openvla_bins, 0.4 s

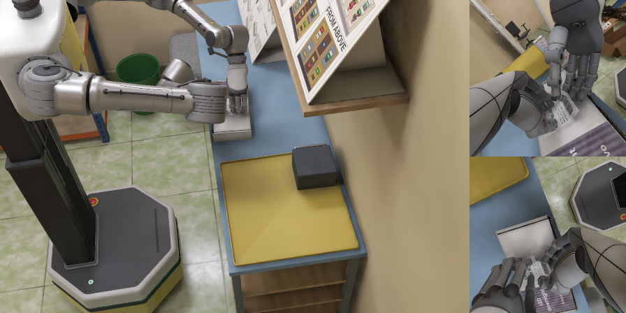R -46 -178 1830, 74 -11 67, -29 84 46, 24, tips 15 31 134, 25 73 136, 6 70 135, -11 71 131. L 3 -176 1850, 6 66 75, -5 -75 66, 22, tips 16 -32 134, 25 -70 135, 6 -70 135, -11 -71 131. Base. Camera 2170, -6 -64 -77

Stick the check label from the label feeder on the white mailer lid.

128 128 128 128 128 128 67 128 128 128 128 127 128 129 129 129 128 128 128 124 117 115 128 128 128 56 128 128 128 128 128 128 128 128 128 128 128 128 128 128 128
